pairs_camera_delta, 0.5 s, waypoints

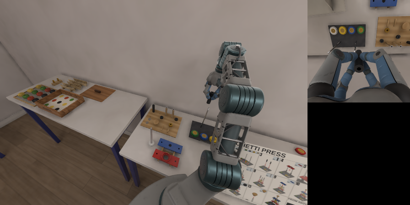R 345 -40 699, 0 76 65, -35 -61 72, 15, tips 0 -17 157, 17 0 157, 0 17 157, -17 0 157. Base. Camera 762, 0 -77 -64

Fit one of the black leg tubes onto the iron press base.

position x=+125 y=+56 z=+11 rotation rx=-0.3 ry=-2.1 rz=-1.6 grip=-15 thumb thumb_x=+0 thumb_y=+11 thumb_z=-5 index index_x=-17 index_y=+0 index_z=-9 middle middle_x=+0 middle_y=-18 middle_z=-9 ring ring_x=+17 ring_y=+0 ring_z=-9 | base forward=+0 left=+0 turn_left=+0.0
